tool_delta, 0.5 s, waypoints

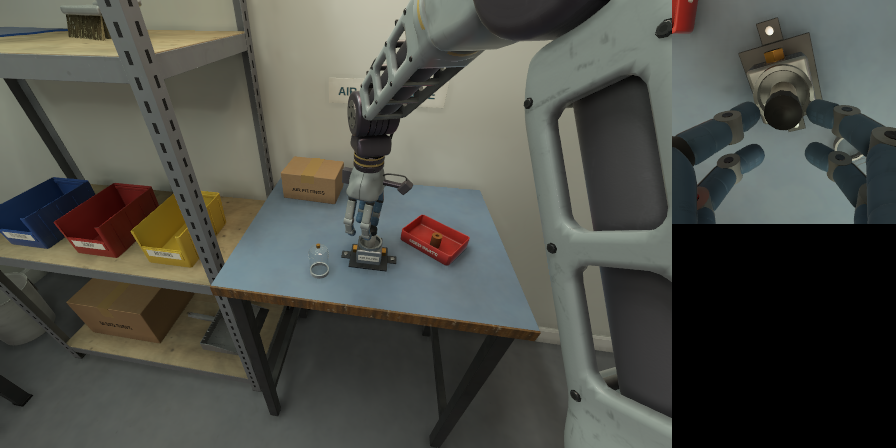R 63 410 521, -1 100 1, -40 1 -92, 33, tips 18 -25 147, 18 25 147, -18 24 147, -18 -24 146. Camera 505, 0 61 79, 100 0 0

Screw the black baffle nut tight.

R502508500499500450501t500500500i500500500m500500500r500500500
